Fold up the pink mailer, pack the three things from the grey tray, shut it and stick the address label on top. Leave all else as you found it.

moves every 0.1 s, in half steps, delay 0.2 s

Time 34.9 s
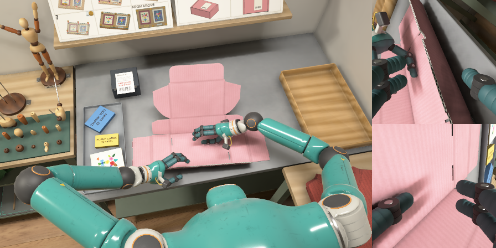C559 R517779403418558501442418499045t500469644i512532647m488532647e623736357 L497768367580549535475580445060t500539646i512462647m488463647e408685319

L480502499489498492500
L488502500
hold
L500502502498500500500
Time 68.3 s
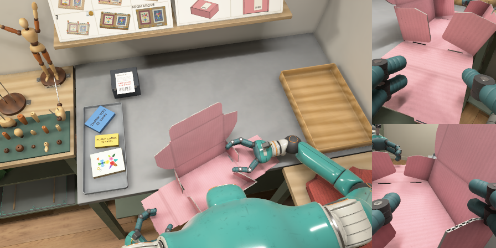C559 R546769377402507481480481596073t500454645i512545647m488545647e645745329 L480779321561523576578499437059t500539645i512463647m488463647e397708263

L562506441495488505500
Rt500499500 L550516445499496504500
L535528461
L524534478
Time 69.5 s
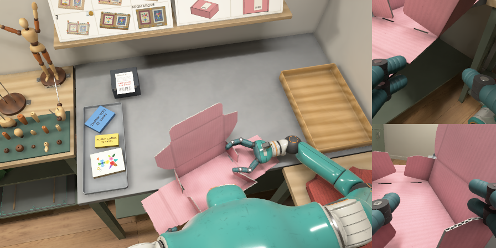C559 R546769376402507481480481596074t500454645i512545647m488545647e645745329 L497786309549532581585500448059t500539645i512463647m488463647e408727245

L463502526500512500500
L463502528500512500500m500499500
L465502529500514500500
L465502529500514500500
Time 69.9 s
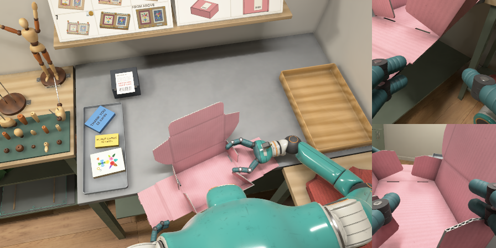C559 R546769376402507481480481596074t500454645i512545647m488546646e645745329 L489786314556533576581500441059t500539645i512463647m488463647e403719253

L465502529500514500500
L467500529500514500500
Rm500498501 L468502531500512500500m500498500
Rt500497500 L468502533498512500500
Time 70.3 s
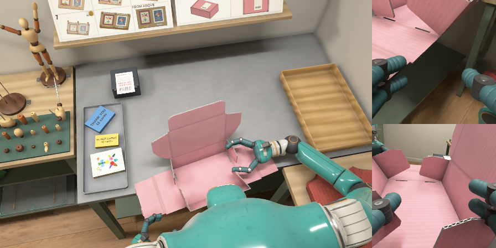C559 R546769377402507481480482596073t500455645i512545647m488546646e645745329 L482786320564532570574500433059t500539645i512463647m488463647e399712260

L468502533498514500500
Rt500496500 L473500530500512500500
Rt500495500 L480500521500508500500
L488500514500506500500m500497500
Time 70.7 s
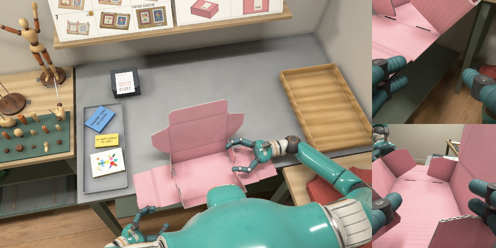C559 R546769377402507481480482596072t500456645i512545647m488546647e645745329 L475786327570533563567500426059t500539645i512463647m488463647e397706267

Rt500494500 L495502507
Rm500498500
Rt500494500
Rt500494500
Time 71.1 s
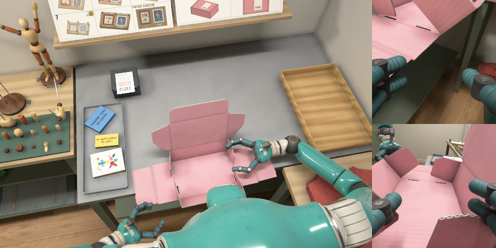C559 R546769377402507481480482596073t500455646i512545647m488545647e645745329 L472786329572533561564500423059t500539645i512463647m488462647e396705270

Rt500494500
hold
L501500504
hold
hold
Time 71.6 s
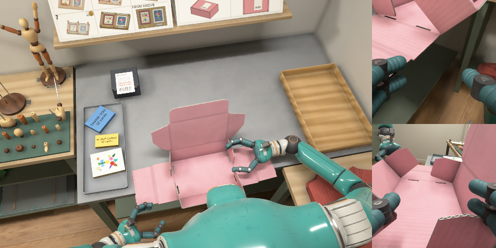C559 R546769377402506481480482596074t500454646i512545647m488545647e645745329 L473786329572533561564500424060t500539645i512463647m488462647e396705270

Lm500499500
Rt500494499
Rm500499499 L502500500t500502500i500497500m500496500
R502512498492500497500 L508496487t500511500i500488500m500487500
R502510498487500496500 L513488470t500519500i500480500m500476499
R502508498482500497500 L512468462503506496500t500525500i500475500m500474499
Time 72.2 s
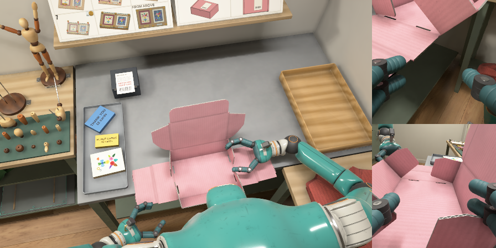C559 R546769377402507481480483596074t500453645i512545647m488545646e645745329 L473786329572533561565500424063t500540645i512461647m488460647e396705270

R502506500478498496500t500497500 L510448465505514493500t500526500i500475500m500480500
R502504502476498496500t500499501m500500501 L506432491506520491500t500519499m500488500
R501504504477500494500t500503501 L503426517508526489500t500508499i500491499m500493500
R500504502477500494500t500505501 L506438550510530487500t500502500
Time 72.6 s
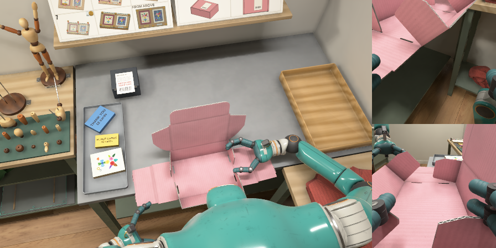C559 R546767377402507480479492598078t500449645i512545647m488544646e645744330 L476778321577529557559500420122t500571646i512431647m488431646e396699268

R500506502478500496500t500504500 L511460579508530487500
Rm500503500 L514470600508528487500
R502510502 L515474606508528487500
Rm500505500 L521478605508526489500e518532590
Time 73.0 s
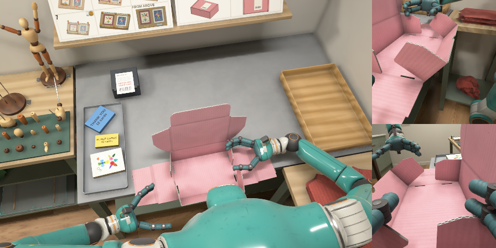C559 R546766377402507479479503598073t500453646i512545647m488542647e646742331 L478765333590518540541502409126t500575646i512426647m488426646e395694275

Rm500506500 L529482596508524489500e523532591
L542492574505516493500
Rm500507500 L555504548503508496500
Rm500507499 L548510526502504498500
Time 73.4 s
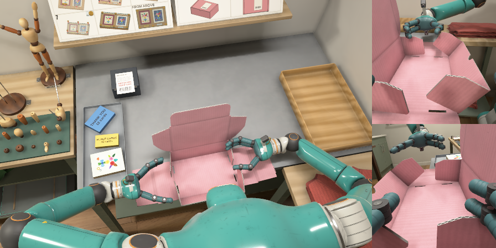C559 R546766377402507479479504598073t500453646i512545647m488542647e646742331 L483760354597508523522505403126t500575646i512426647m488426646e398701294

Rm500507499 L533514511
Rm500507499 L515510505
L504504501
hold
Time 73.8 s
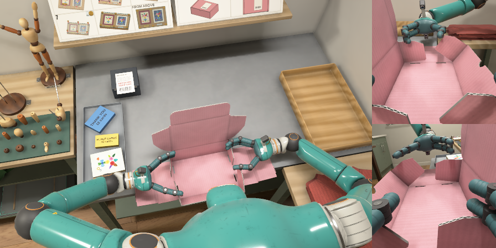C559 R546766377402507479479504598074t500453646i512545647m488544647e646742331 L492762359598507520519506402126t500575646i512426647m488426646e402707303

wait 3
L500502502
hold
hold
L500508500
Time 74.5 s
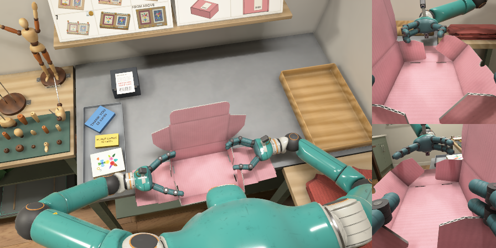C559 R546766377402507479479504598075t500453646i512545647m488545647e646742331 L492762359598507520520506402126t500575646i512426647m488426646e402707303

L500516498
L500518498
L500516500
L500510500
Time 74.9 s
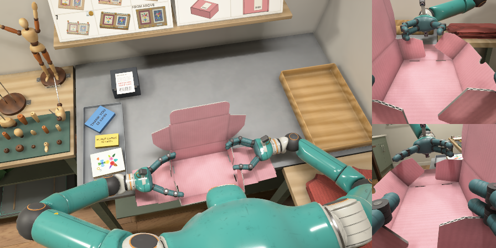C559 R546766377402507479479504598075t500453646i512545647m488546647e646742331 L492764359598507520520506402126t500575646i512426647m488426646e403709303

hold
hold
hold
R502508500m500504500 L499504504t500491500i500509500m500509500
R502504500 L501504508502500500500t500488500i500512500m500513500
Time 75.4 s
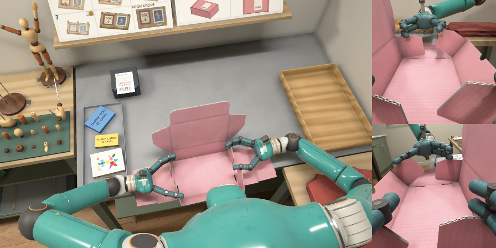C559 R546766377402507479479504598075t500453646i512545647m488546647e646742331 L492766359598507520520506402126t500575646i512426647m488426646e403710304

R500494502 L500504510t500489500i500511500m500512500
R500484502494500499500 L500506510502500500500t500491500i500511500m500511500
R500476502 L501506508504500501500t500493500i500511500m500512500
R500476500m500498500 L501506506t500494500i500511500m500512500
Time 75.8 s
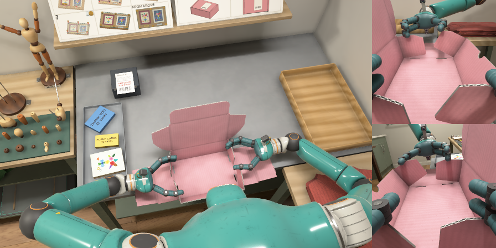C559 R546765377402507479480505598075t500453646i512545647m488547647e647742331 L492766360598507520519507402109t500565646i512438647m488438647e403710304

R500486500m500497500 L501508506504500501500t500494499i500511500m500512500
Rm500497500 L501510508506500501500t500493499i500511500m500512500
Rm500498500 L499512508508500503500t500492500i500510500m500505500
L499512508510500504500t500492500i500504500m500505500
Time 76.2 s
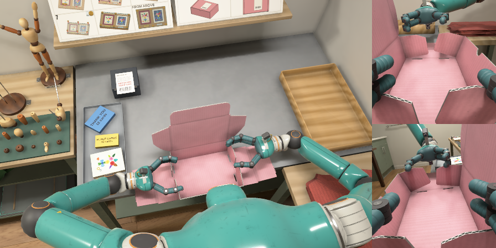C559 R546761377402507479480507598075t500454646i512545647m488547647e648740332 L492766361598506520519509402088t500556646i512451647m488451647e404711305

R499504496508500501500 L501514506510500502500t500492500i500503500m500504500
R497508491516500503500 L501516504508500501500t500501500i500501500m500501500
R495510491520500503500e499506492 L500514502t500492499i500512498m500511499
R497512491520500503500 L498514500498500502500t500477496i500521497m500521497
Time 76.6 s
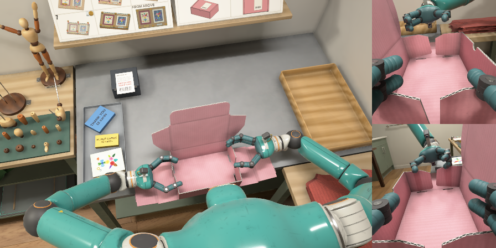C559 R546761377402507479480504598075t500454646i512545647m488546647e648740331 L492767363598506520519515403068t500544646i512459647m488459647e405713306

R497512491520498503500 L498514500494500501500t500473494i500522496m500522496
R497510491520498503500 L498512502494498499500t500482495i500509498m500510498
R499506496512500502500 Lt500499500i500496501m500497501
Lt500511504i500489503m500492502
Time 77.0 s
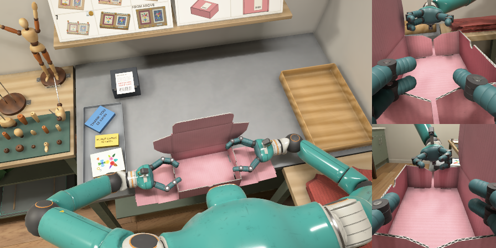C559 R545763374402507480479489597075t500454646i512545647m488546647e648742329 L492768363598507520519515403030t500524643i512477644m488476644e405713306

L500508498498500502500t500514504i500489502m500491502
Lt500515503i500491501m500490501
L499512496t500514503i500494501m500491501
Lt500513502i500495500
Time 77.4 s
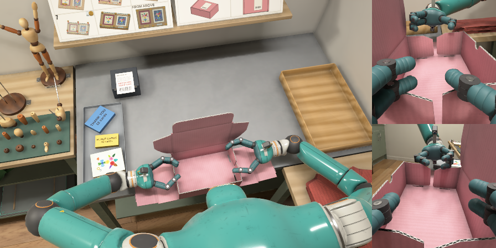C559 R545764374402507480479484596075t500454646i512545647m488546647e647743328 L492768364598506520519514403032t500522643i512471646m488473645e405713306

Lt500513502m500494501
Li500497500
R498498498 Lt500512502m500495500
Lt500512502
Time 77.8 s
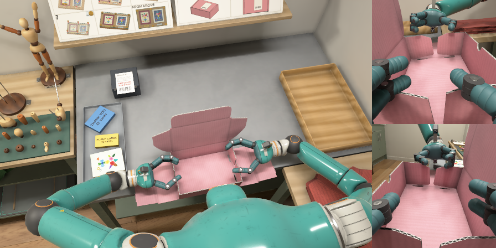C559 R545764374402507480479484596075t500454646i512545647m488546647e647743328 L493767364598506520519514403043t500526644i512464646m488467646e405713307

Li500499500
Li500499500
Lt500512501
R500506502 L497518493
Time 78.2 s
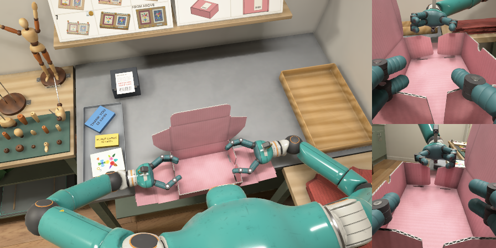C559 R545764374402507480479484596075t500454646i512545647m488546647e647743328 L493767364598506520519514403047t500528644i512463646m488465646e405713307

R502514502496500499500 Li500499500
R502520500494500499500 Lm500497500
R500518500
R500512500498502500500 L497514493
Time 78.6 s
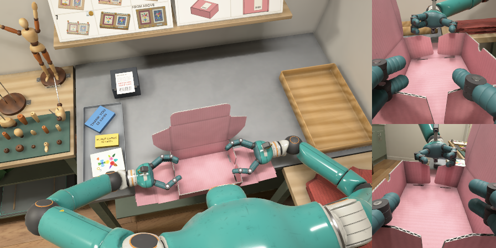C559 R545766374402507480479485597075t500454646i512545647m488546647e647743328 L493767364598506520519514403048t500529644i512462646m488464646e405713307

R500508502 L497506493
L499498494
R500506500m500499500 L499486496
L500476500
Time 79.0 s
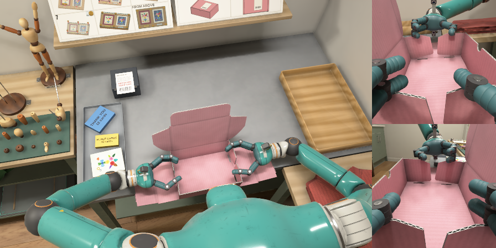C559 R546768374402507480480488597074t500454646i512545647m488546647e646744327 L492767364598507520519514403051t500531644i512462646m488464646e405712306

L502470502t500502500i500499500m500499500
L500478500
hold
hold
